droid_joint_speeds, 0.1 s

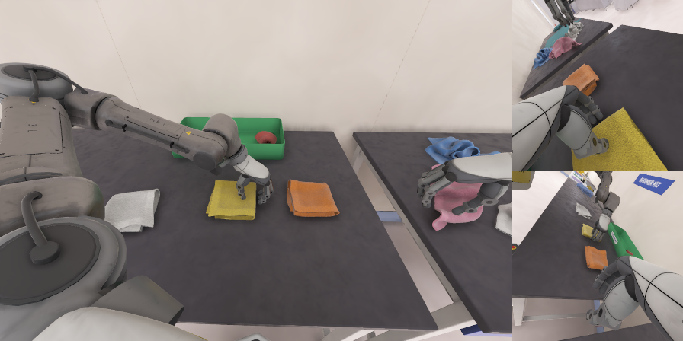R joints 82 75 -68 114 123 -59 -37, 568 -200 147, 1 0 -100, 3 100 0, 40, tips 14 23 134, 25 79 135, 6 79 135, -11 80 131. L joints 75 87 -86 141 79 -43 11, 467 239 32, -7 13 -99, -45 88 15, 37, tips 14 -24 134, 24 -77 136, 6 -78 136, -12 -79 131. Torso joints 587. Base. Head 29 41. Camera 129 40 493, 66 36 -66, 48 -88 0

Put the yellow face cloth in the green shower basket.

[0.00, 0.00, 0.00, 0.00, 0.00, 0.00, 0.00, 0.61, 0.000, 0.000, 0.000, 0.000, 0.000, 0.000, 0.000, 0.000, 0.000, 0.000, 0.000, 0.000, -0.03, 0.02, -0.01, 0.00, -0.02, 0.02, -0.02, 0.64, 0.000, 0.000, 0.000, 0.000, 0.000, 0.000, 0.000, 0.000, 0.000, 0.000, 0.000, 0.000, 0.000, 0.000, 0.000, 0.00, 0.00, 0.00]
